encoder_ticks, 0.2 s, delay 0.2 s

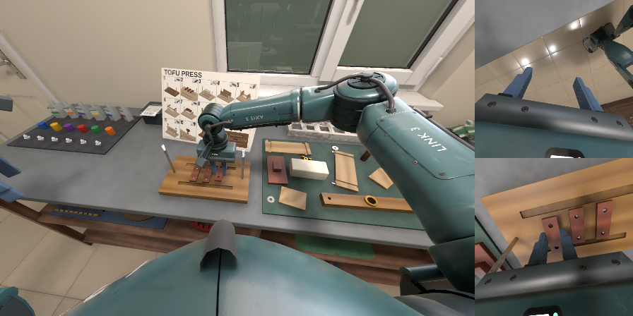R joints 94 7 -107 82 -83 74 -95, 459 27 55, 0 0 -100, 19 98 0, 23. L joints 114 90 -94 115 -81 109 -21, 329 429 221, -1 0 -100, -74 -67 1, 76. Torso joints 353. Base. Camera 109 -6 481, 69 -6 -72, -8 -100 0
3120,2123,826,2983,1098,2887,968,23,3344,3074,978,3361,1128,3283,1808,76,353,0,0,2048

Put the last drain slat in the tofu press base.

3107,2122,820,2975,1092,2879,963,0,3343,3074,978,3361,1128,3283,1808,76,353,0,0,2048
